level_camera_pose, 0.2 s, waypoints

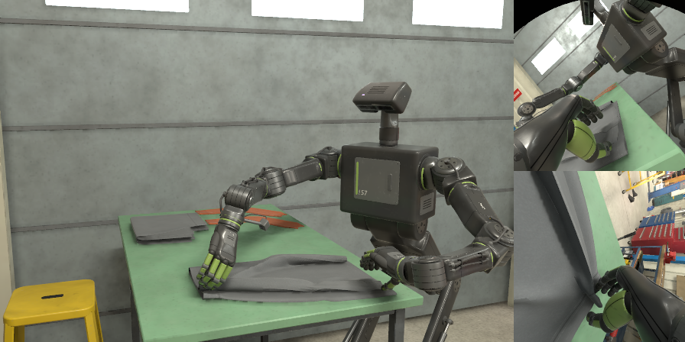R -125 470 1196, -58 81 11, 23 29 -93, 44, tips 15 18 125, 21 76 126, 4 77 126, -12 77 122, -28 79 109. L 319 466 1194, -21 77 60, 24 64 -73, 44, tips 15 -17 125, 21 -76 125, 4 -76 125, -13 -77 121, -28 -79 109. Base. Camera 1329, 0 16 99, 100 0 0
R469617549442581511523529407044t500500500i500500500m500500500r500500500l500500500 L580617549479577560524564427044t500500500i500500500m500500500r500500500l500500500 B500500500

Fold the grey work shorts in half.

R469617548441580509523528407055t500494500i500506500m500506500r500505500l501505500 L580616548479577560524564427054t500505500i500495500m500494500r500495500l501496500
